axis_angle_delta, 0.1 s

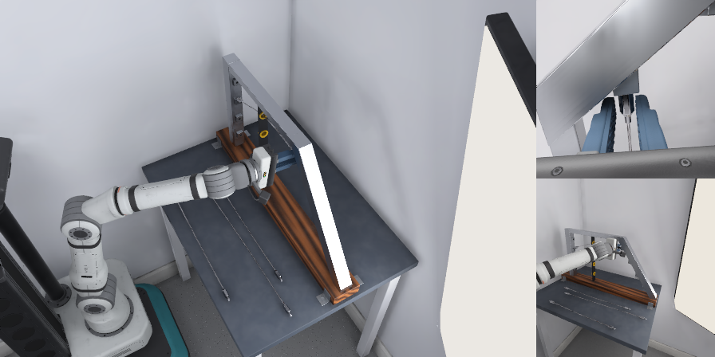R 676 -156 330, 99 3 -14, -14 0 -99, 18. Base. Camera 194 -910 1322, 30 56 -77, 88 -48 -1

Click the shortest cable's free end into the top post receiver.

position: -2.7 1.1 0.2; rotation: -0.58 0.79 -0.19 1.3; gripper: 3.0
base: 0.0 0.0 0.0
